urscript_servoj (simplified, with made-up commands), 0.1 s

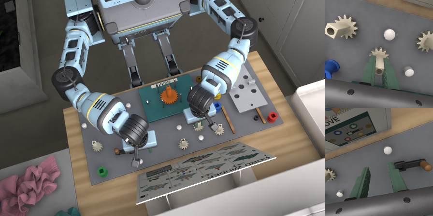R joints 135 22 -92 61 96 -95 47, 663 -174 88, 0 0 -100, -13 -99 0, 35. L joints 134 14 -97 72 -82 88 -123, 611 64 44, 0 0 -100, 0 -100 0, 14. Torso joints 246. Base. Camera 1017 -133 1062, -45 7 -89, 30 95 -8
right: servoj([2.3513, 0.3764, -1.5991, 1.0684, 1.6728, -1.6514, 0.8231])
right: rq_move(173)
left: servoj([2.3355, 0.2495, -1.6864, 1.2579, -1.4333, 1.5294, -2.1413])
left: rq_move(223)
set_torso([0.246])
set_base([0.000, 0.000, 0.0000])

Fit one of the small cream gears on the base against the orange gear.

right: servoj([2.3549, 0.3775, -1.5980, 1.0707, 1.6737, -1.6539, 0.8244])
left: servoj([2.3573, 0.2499, -1.6872, 1.2615, -1.4163, 1.5391, -2.1386])
left: rq_move(255)
set_torso([0.245])
